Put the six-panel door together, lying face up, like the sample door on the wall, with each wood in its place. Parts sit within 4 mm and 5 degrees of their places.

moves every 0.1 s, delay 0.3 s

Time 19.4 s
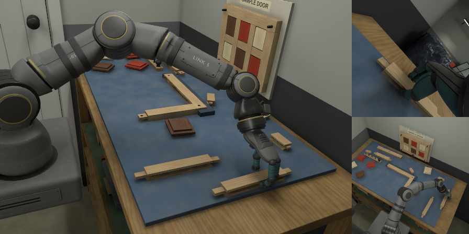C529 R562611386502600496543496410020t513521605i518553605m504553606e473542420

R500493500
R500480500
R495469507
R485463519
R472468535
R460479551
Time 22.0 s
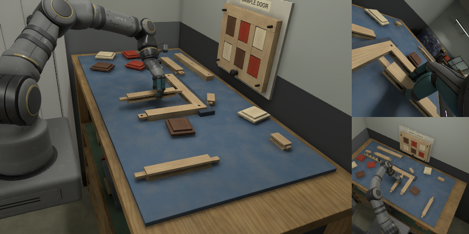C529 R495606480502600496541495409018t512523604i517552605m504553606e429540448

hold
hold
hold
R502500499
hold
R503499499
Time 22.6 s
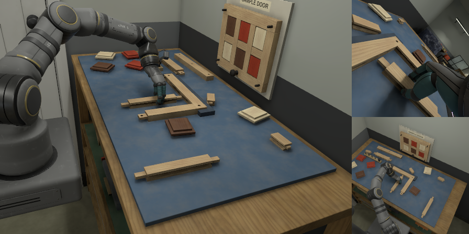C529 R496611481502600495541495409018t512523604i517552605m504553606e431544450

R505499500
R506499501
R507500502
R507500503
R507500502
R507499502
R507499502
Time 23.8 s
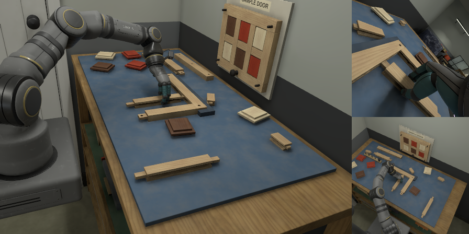C529 R500611483502600495541495409018t512523604i517552605m504553606e435547451

R507500502
R507499502
R506500502
R506500502
Rt503516496i500488496m500493497
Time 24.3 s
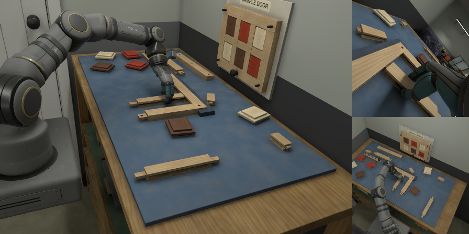C529 R503611484502600495541495409018t512523604i517552605m504553606e438550451

hold
R501500499
hold
hold
hold
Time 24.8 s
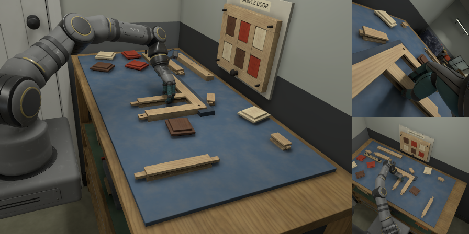C529 R504611484502600495540495409018t511522604i517552605m503553605e440551451

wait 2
Rt503513497i500492497m500496498
R501500499t501504499i500497499m500499499
R500500499t500499500i500501500m500501500
Rt500499500i500501500
Rt500498500i500502500m500503500
R500498499t500498500i500502500m500503500
R500489499t500495500i500507500m500507500
R499480498t501494500i500508500m500507500
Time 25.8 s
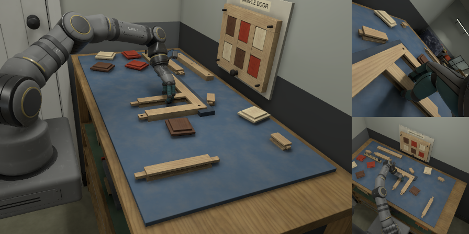C529 R503611484502600496541495409021t511520605i518553605m504554605e439550451

R500475499t502497500m500505500
R500477498t501500500i500503500
R500483499t501502500
hold
hold
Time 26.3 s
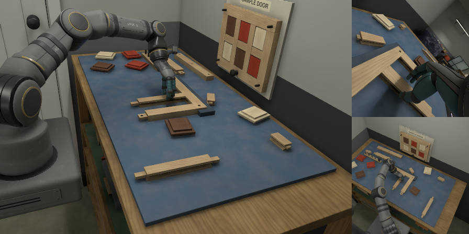C529 R503605484502600496541495409034t512515605i518561605m503561605e438548450

hold
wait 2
Rt513505500i500509500m500504501
Rt534522494i502527496m500515503
Rt543540481i503544488m500544497
Rt532553467i504547479m500558483
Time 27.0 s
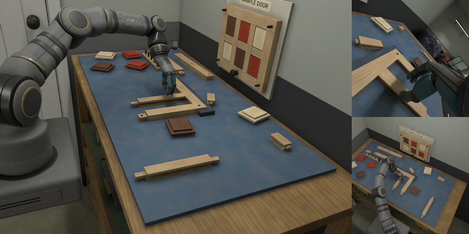C529 R503602484502600496541495409033t512517604i518562605m503562605e438547450

Rt503554461i503533480m500544483
Rt491536472
Rt488519485i501503496m500508493
Rt495504498i501497503m500498501
Rt496495507i501488510m500459516
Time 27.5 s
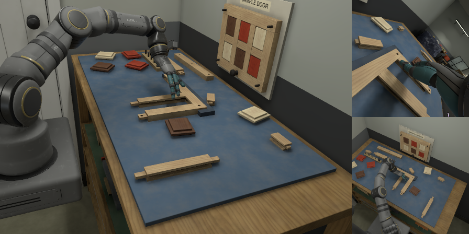C529 R503602484502600496541495409039t561559583i521610592m503611600e438547450

Rt492488514i502484513m501419499
Rt484483514i501480513m501419465
Rt483486509i501487508m501449451
Rt486491506
Rt493497500i500495503m500498487
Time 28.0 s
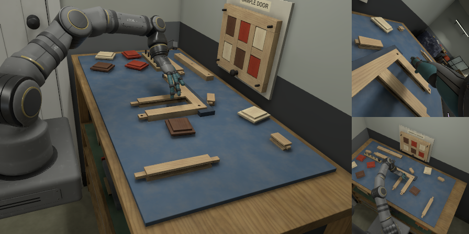C529 R503602484502600496541495409002t546581570i523609593m504583606e438547450

Rt497497501i500496502m500500494
R502499499500499500500t500498500m500501496
R510498496500493500500m500501497
R520496493499486500500
R534496487499475499500t500499500
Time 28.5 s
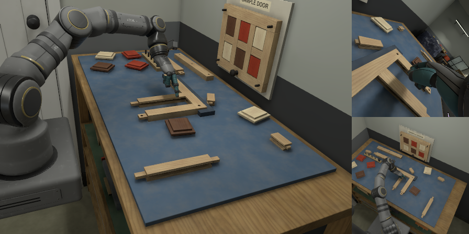C529 R503602484502600496541495409000t528568579i524594601m504533558e438547450

R546497483498466498500
R555499480498459498500
R559499478498456498500
R561499477498454497500
R561499477499454496500
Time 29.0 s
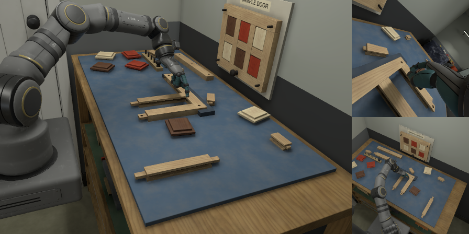C529 R512601481504600495560494420000t528566579i524592602m504534554e437542448

R561500477499454496500
R561500477500454496500
R562500477500454497500
R561500477501454496500
R556501478501458496500
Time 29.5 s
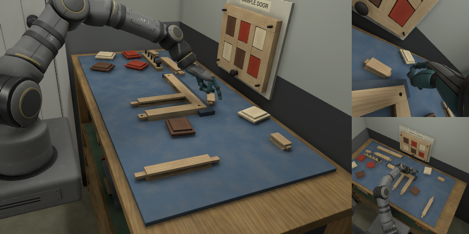C529 R535601472509600496595490469000t528565579i524592602m504534554e441532440

R549501481502464496500
R536504486503475496500
R523509491503485497500
R511508495
hold
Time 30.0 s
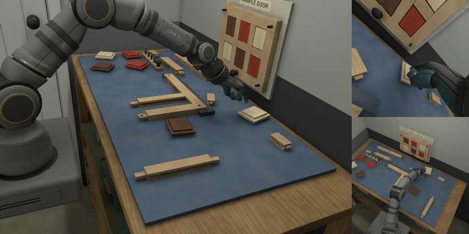C529 R557603463513599502595487528000t528565579i524592602m504534554e462529421

hold
hold
hold
R509504504
R517508508500500501500
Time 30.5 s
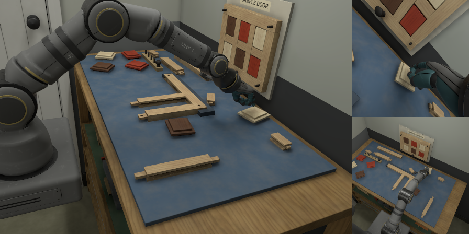C529 R563606460515599506590484540000t528565579i524592602m504534554e469531413

R523510510
R524509510
R518510507
R511511505
R498509499
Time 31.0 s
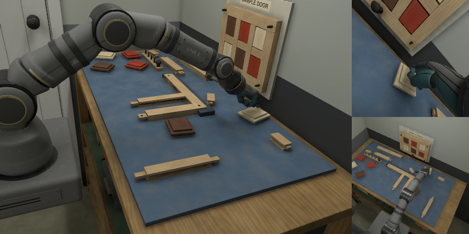C529 R568608463514599506591485540000t528565579i524592602m504534554e473536414

R487506494
R479502490
R476501489
R476500489
R478500490
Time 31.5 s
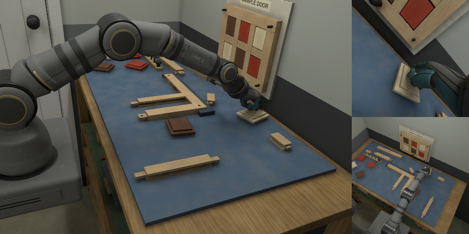C529 R569611463514599507590485540000t528565579i524594602m504534554e475541415

R485500493
R492500496i500497501
hold
hold
Ri499497501
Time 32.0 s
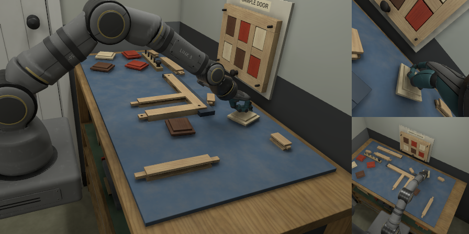C529 R561611460514599507590484540000t528565579i524594602m504534554e470532414

hold
R501493500
R502481500
R503471500
R502468500i500501500
R501474500
R500484500
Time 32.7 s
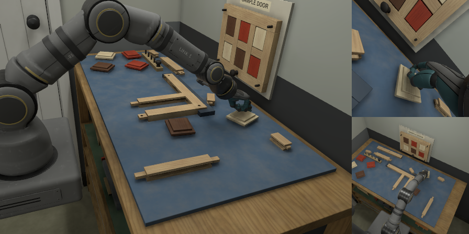C529 R561610460514599506591485540000t528565579i524591602m504534554e469531413

R500492500
hold
hold
hold
Rt500498502i500501499
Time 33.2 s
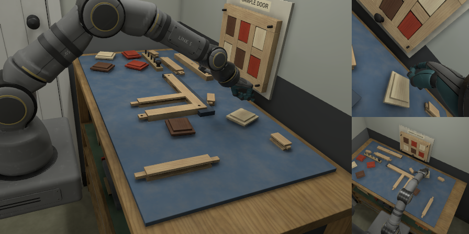C529 R561601460514599506590485540000t528565579i524592602m504534554e467528412

Rt500483517i499506496m500501511
Rt496449527i496513492m500517534
Rt488418514i495516489m499551542
Rt487424499i495513491m499573526
Rt491445484m499560506
Rt495473485
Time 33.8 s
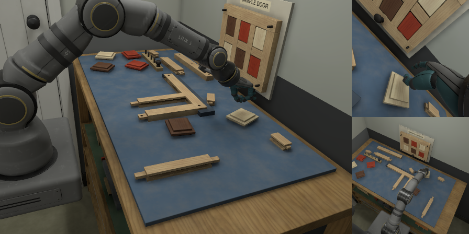C529 R561601460514599506591485540019t527538601i522600597m504539576e467528412

Rt497489491m500513494
hold
hold
hold
Rt499500499
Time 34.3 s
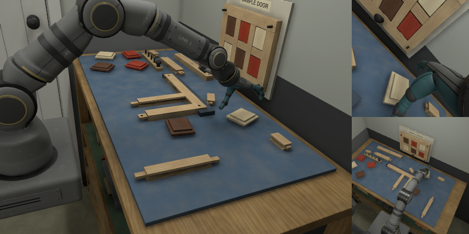C529 R561601460514599506591485540081t514469590i518610590m503608592e467528412

R501500500500504501500t500505504i500493505m500495504
R502501500502510502500t500510508i500487509m500489508
R502502500503516503500t500511509i500487510m500488509
R503502500504521504500t500509506i500488508m500489508
R503501500505524504500t500505503m500489507
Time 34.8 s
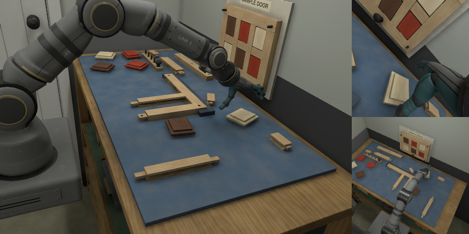C529 R561601460514599506591485538081t513471591i518607592m503608593e467528412

R503501500505525503500t500504502i500493504m500495503
R503501500506525503500t500504502m500495502
R503501500506525503500t500506503m500498501
R504502499506525503500t500501501i500497501
R504502499506525502500t500502500i500494502m500496501
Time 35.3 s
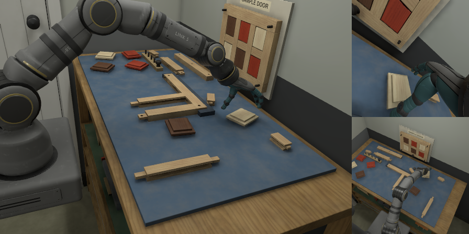C529 R562602460511599509599488509081t513483600i518592603m504593603e464531421

R503502500507525501500t500501501i501500500m500499501
R502502500507525501500t500503501i500499500
R502503500507525501500i500503499
R503503499507525500500t500502501
R503503500507524500500
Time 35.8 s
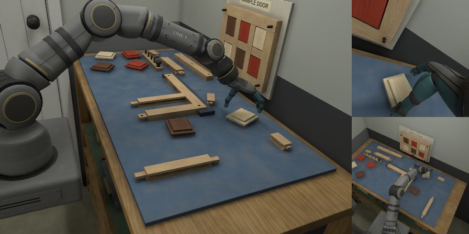C529 R564603460512598514596492474081t513486602i518588605m504590605e462536429

R503502499507524499500
R502502500506523499500
R501502500505519499500
R501501500504514499500
hold
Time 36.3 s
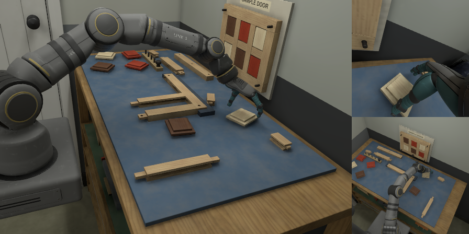C529 R565604461517597519584496445081t513488603i518590604m504590605e463543434

hold
R500500499500501500500
hold
hold
R499509499t500503501i500497501m500497500
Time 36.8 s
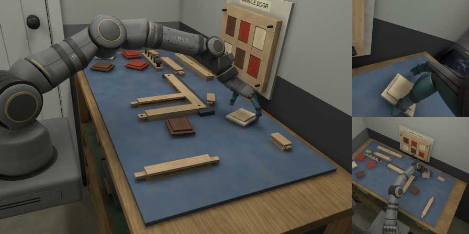C529 R565604461522596520572498430081t513489603i518590604m504590605e464548436

R498517498t500505501i500495501m500494500
R498521498m500495500
R499518498i500497501m500495500
R500511499t500505500i500494500m500495500
Rt500506500m500495500
Rt500506500m500495500
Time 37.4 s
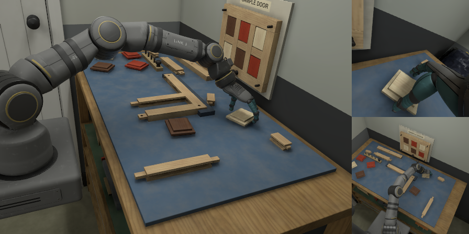C529 R565609461521596520572498430079t513494604i518585605m504585605e463549437

Rt500501500i500501500m500495500
Rt500503500i500498500m500499500
Rt500508501i500493501m500498500
Rt500515501i500490501m500496500
Rt500517501i500490501m500495500
hold
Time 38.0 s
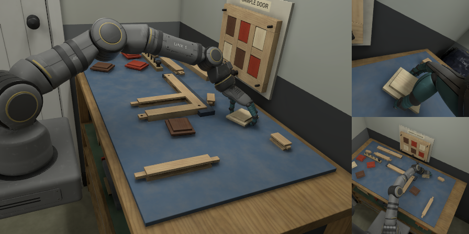C529 R565611461522596520572498430070t513498604i518580605m504580605e464550437

Ri500489501m500494500
R500493499
R500481499
R495469499500496500500
R486461498500488500500
R473466496500477500500
R459477495500466501500
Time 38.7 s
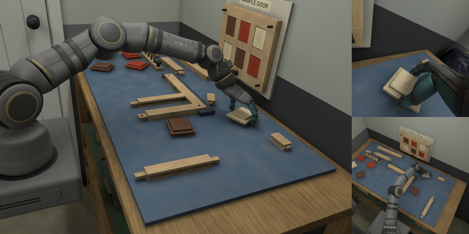C529 R565608461521596520572498430068t513499604i518579605m504580605e463549437

R448490494500458501500
R442497494500454501500
R440501494500453501500
R441501494500453500500
R443499495501454500500
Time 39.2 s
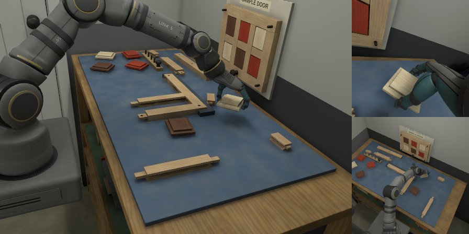C529 R551598460512596526593499462068t513499604i518579605m504580605e453529431

R446497495501455499500e504480432
R449495496500457500500e503488440
R448496496500456500500e503494447
R446497497501454500500t502516500i499490500e503498453
R444496497502452501500e502500460
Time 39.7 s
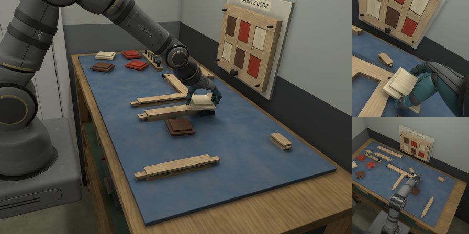C529 R527599459494596528597499524068t513499604i518579605m504580605e449513405

R443496497502451501500
R442496497502451501500
R441497497502451502500
R441498496501451502500
R441498496501451502500
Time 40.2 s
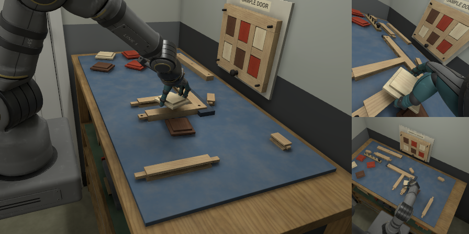C529 R505599458479596518564499577068t514499604i517579605m504580605e449511388

R440498496501451502500
R441499496501452502500t499516500i500489501
R446505497500456502500
R455513498500462502500
R471521500500473502500
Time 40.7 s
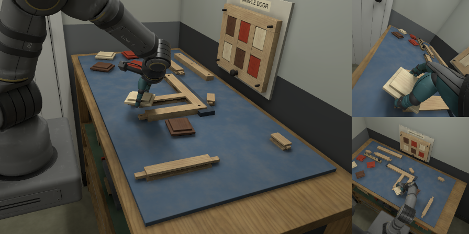C529 R481599457472596502502499600068t514499604i517580605m504580605e450512383

R486527500
R497527501500493501500
R501524501
R502516501
hold
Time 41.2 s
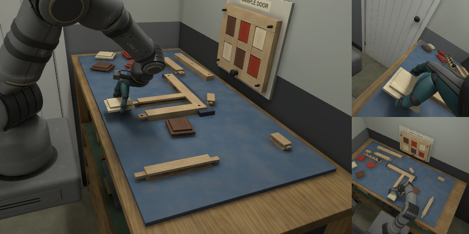C529 R467604456473596490462499592068t513499604i518579605m504580605e457516384

hold
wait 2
R500500500500501500500
R501500501t502516501
R502500502500502500500
R504500503
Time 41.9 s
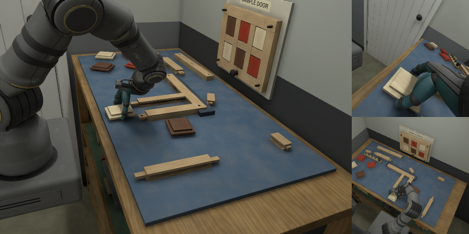C529 R467611457472596489459499591068t513499604i518579605m504580605e463520385

R505500503
R506500503
R507500503
R507500503
R506500502
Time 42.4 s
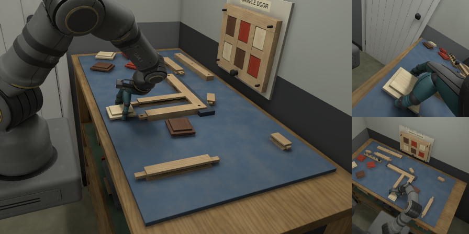C529 R468611458472595490461499592068t514499604i518579605m504580605e463520385

hold
hold
Rt500516500m500497500
hold
hold
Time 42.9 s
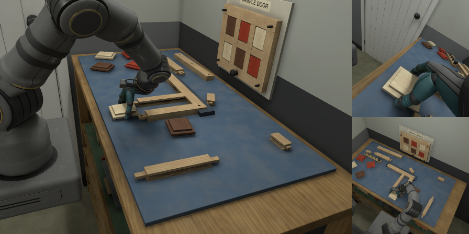C529 R470611459472595490461498592067t514500605i518580605m504578605e464521386

R502500500t500508501i499494501m500498500
R503500501t500499500i500499500m500499500
R504500501i500501500m500501500
R502500501501500500500t500499500i500502500m500502500
R497498498504500498500t500499500i500502500m500503500
R489497494508501496500t500498500i500503500m500503500
R480495488514502492500t500493499i500507499m500509500
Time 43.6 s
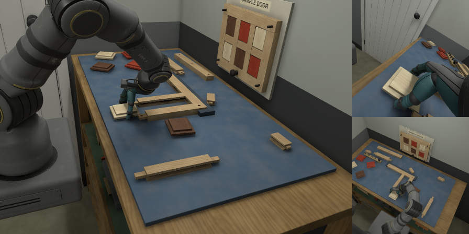C529 R471611459472596490461498592070t514498604i518581605m504579605e465521386

R472493483519502489500i500505499
R468493481521502487500i500503500
R466494483520501488500m500501500
R470496493514500492500
R476498506508500496500t499500500
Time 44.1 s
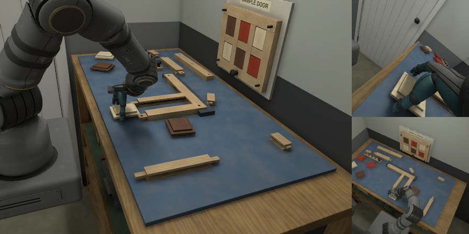C529 R465609456481598506462487592081t513491603i518588604m504588605e460519379

R483499519
R488500526
R497500526
R505499522
R518499519
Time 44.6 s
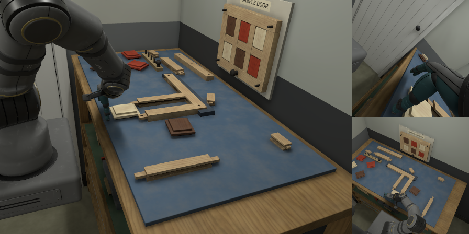C529 R455608456491597520461478589081t513490603i518588605m504589605e455519366

R529499518
R540500520
R547500523
R551500524
R552500525
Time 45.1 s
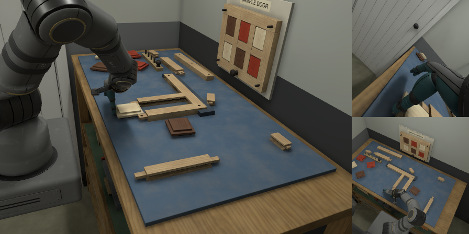C529 R459608466490597521461477589081t513490603i518588605m504589605e461521373

R553500524
R553500525
R552500524
R549500523
R541500519
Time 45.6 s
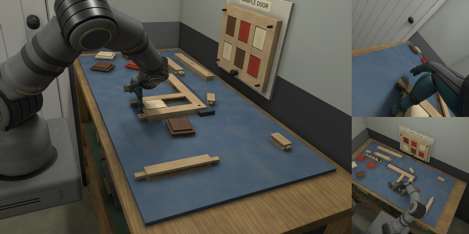C529 R480608475490597521461477589081t513490603i518588605m504589605e469526383

R531500515
R519500509
R510500504
hold
hold
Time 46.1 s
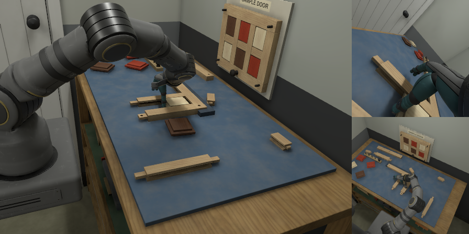C529 R497608483490597520461477589081t513490603i518588605m504589605e476534392

hold
R496490498t499507502i500497501m499497500
R496481495500501500500t499513501i500492501m499492500
R511475486499509499500t500515501i500488501m500488500
R532477477498517499500t500511500i500489500m500488500
